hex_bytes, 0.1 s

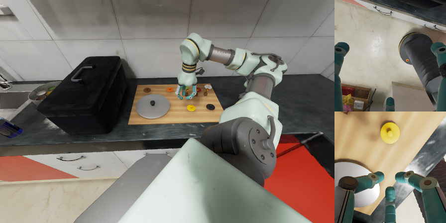R 93 391 461, -1 100 0, 5 0 -100, 23, tips 0 -20 146, 16 9 146, -17 9 146. L -498 108 111, 0 100 0, 67 0 74, 142, tips 0 82 147, 71 -41 147, -71 -41 147. Base. Head -48 48. Camera 544, 0 75 67, 100 0 0

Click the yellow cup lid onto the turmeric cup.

89F7A58BB800800800D03800800800800800800800800800800800800800800800000800800800800800800800800800800800800800800
